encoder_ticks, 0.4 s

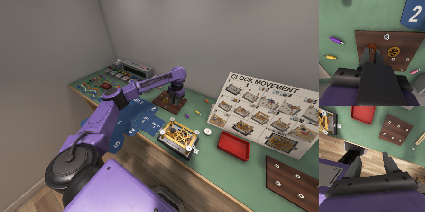R joints 152 58 69 108 75 143 -31, 370 -247 315, 0 0 -100, 46 -89 0, 62. L joints 81 38 106 77 -57 -122 -113, 595 224 42, 0 0 -100, 21 98 0, 19. Torso joints 671. Base. Head 32 46. Camera 118 43 538, 58 37 -72, 53 -85 0
3773,2703,2834,3282,2899,3670,1695,62,2969,2481,3253,2925,1395,662,765,19,671,0,0,2048,2414,2576

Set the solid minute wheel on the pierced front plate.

3773,2703,2834,3282,2899,3670,1695,62,2954,2482,3250,2926,1373,686,750,19,672,0,0,2048,2413,2576
